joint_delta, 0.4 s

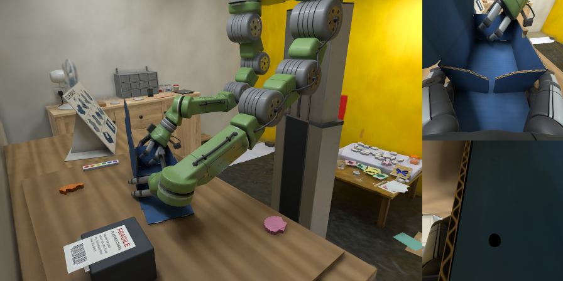R joints -21 -30 64 61 -3 -66 -42, 581 -85 43, 69 -5 -72, 7 100 0, 33, tips 19 -20 131, 18 29 131, -18 17 131, -18 -19 132. L joints 16 24 32 15 102 -122 17, 557 108 41, -5 -91 -42, -100 5 0, 126, tips 19 83 143, 18 -84 142, -18 -81 144, -18 77 145. Torso joints 770. Base. Camera 719 849 442, -39 -86 -34, -91 42 -2

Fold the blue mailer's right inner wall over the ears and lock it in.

R504489492514482529496476t500511494i500480491m500481488r500520488 L500502498499500501499499t500494501i500512504m500511503r500483505 B500500500
